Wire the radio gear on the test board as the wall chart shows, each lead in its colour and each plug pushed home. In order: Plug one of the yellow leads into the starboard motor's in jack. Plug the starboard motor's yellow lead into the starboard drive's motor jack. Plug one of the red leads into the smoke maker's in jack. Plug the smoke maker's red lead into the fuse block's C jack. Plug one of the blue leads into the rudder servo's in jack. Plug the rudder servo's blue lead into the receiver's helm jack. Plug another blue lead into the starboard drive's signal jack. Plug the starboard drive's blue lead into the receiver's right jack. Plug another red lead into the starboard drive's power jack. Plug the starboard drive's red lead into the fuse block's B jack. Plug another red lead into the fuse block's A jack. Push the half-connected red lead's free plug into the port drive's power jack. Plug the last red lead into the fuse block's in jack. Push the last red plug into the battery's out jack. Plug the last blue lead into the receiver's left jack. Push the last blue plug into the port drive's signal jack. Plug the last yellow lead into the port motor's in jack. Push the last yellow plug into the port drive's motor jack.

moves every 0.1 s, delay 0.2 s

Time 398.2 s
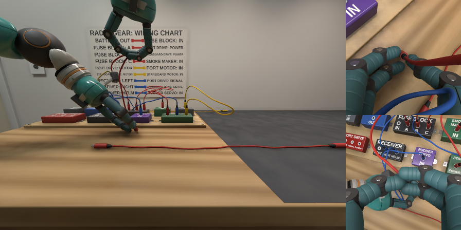C513 R470476334466582546593522531000t500493629i512503630m488503631e562423290 L468522326563575519558471424003t500512646i512488647m488496647e374460270 E500513

Lt500488495i500510497m500505497
Lt500488495i500511496m500506497
hold
hold
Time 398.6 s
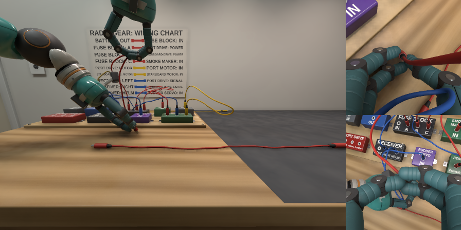C513 R470476334466582546593522531000t500493629i512503630m488503631e562423290 L468522326563575519558471424000t500509645i512488647m488499645e374460270 E500513

R505498499499499501500 L491488500
R509497498 L482477500
R508496497 L475475500499498503500
R503496495 L470480500499496505500
